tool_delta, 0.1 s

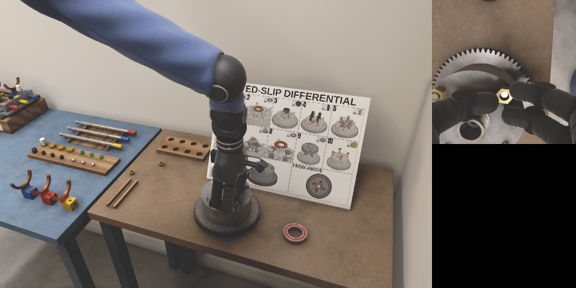R 7 644 660, 0 100 1, -46 1 -89, 6, tips 0 -17 159, 15 15 161, -15 8 159. Base. Camera 1524, -3 57 82, 100 6 0

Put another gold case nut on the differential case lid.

R500498500500500529494t500502499i500496498m500500500 B500500500
